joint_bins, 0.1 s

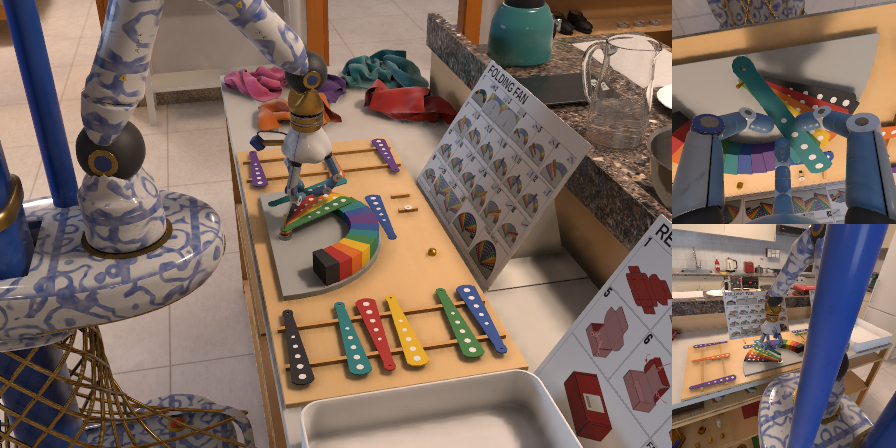R joints 11 13 18 128 -1 40 -45, 395 48 885, -2 6 -100, 62 79 3, 25, tips 0 -21 132, 20 10 132, -16 7 132. Torso joints 482. Base. Camera 216 -1170 1573, 16 84 -52, 98 -20 -2

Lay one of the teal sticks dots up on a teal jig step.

128 129 127 128 128 127 129 19 128 128 128 128 128 128 128 128 128 128 128 128 128
